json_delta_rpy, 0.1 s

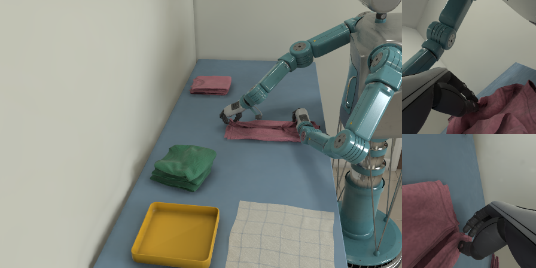R 626 -33 32, 11 -52 -85, 98 21 0, 19, tips 16 32 123, 21 65 125, 4 66 125. L 327 -28 53, 21 -73 -65, -18 62 -76, 0, tips 15 -40 125, 22 -51 126, 3 -48 125. Base. Camera 429 1620 966, 17 -84 -52, -98 -18 -4

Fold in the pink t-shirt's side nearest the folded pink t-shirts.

{"right": {"grip": 0.09}}
